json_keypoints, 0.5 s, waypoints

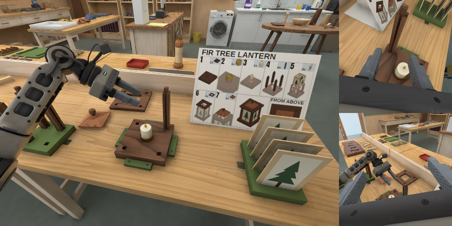R 354 -80 454, 63 77 -11, 77 -60 19, 110. L 509 155 178, 15 -80 -58, -98 -18 -1, 48. Base. Camera 125 9 438, 77 8 -64, 10 -100 0
{"right": {"points": [278.9, -172.2, 466.6, 304.1, -40.6, 441.1, 404.6, -119.2, 466.1]}, "left": {"points": [490.7, 251.1, 247.1, 475.0, 148.5, 177.9, 542.3, 160.7, 178.2]}, "base": [0.0, 0.0, 0.000]}

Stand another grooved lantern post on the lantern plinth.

{"right": {"points": [278.8, -172.3, 466.6, 304.2, -40.6, 441.1, 404.6, -119.3, 466.1]}, "left": {"points": [437.6, 310.2, 255.6, 455.8, 207.3, 187.3, 515.4, 240.7, 187.1]}, "base": [-0.5, 0.0, 0.001]}
